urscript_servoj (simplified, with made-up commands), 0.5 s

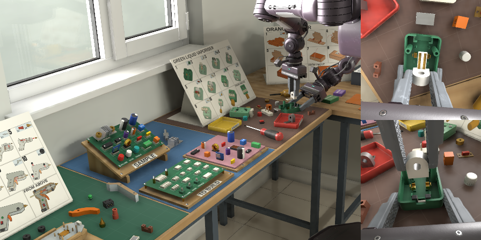R joints 61 48 -121 85 14 27 -125, 450 -84 758, 21 87 -45, 97 -23 -1, 65. L joints 86 -4 -114 72 -66 4 65, 455 -67 820, -1 0 -100, 97 -23 0, 25. Torso joints 743. Base. Camera -827 1508 1478, 75 -56 -36, -62 -78 -6
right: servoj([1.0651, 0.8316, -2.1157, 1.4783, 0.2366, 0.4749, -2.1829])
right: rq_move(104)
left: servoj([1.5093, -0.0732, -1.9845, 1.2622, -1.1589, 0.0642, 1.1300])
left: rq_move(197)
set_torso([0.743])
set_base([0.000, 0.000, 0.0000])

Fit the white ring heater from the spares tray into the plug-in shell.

right: servoj([1.0647, 0.8301, -2.1156, 1.4766, 0.2352, 0.4741, -2.1819])
right: rq_move(126)
left: servoj([1.4876, -0.0796, -1.9972, 1.2419, -1.1398, 0.0547, 1.1175])
left: rq_move(255)
set_base([0.000, 0.000, 0.0001])
